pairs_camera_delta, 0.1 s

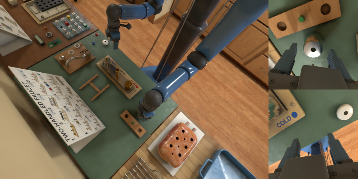R -132 -297 908, -13 40 91, -38 -87 32, 62. L 48 130 784, -13 40 91, -24 -90 36, 70. Base. Camera 1702, 13 -40 -91

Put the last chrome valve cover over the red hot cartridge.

R: position x=+0 y=+0 z=+0 | L: position x=-3 y=+11 z=+27 rotation rx=-0.1 ry=-0.1 rz=+0.0 | base forward=+0 left=+0 turn_left=+0.0
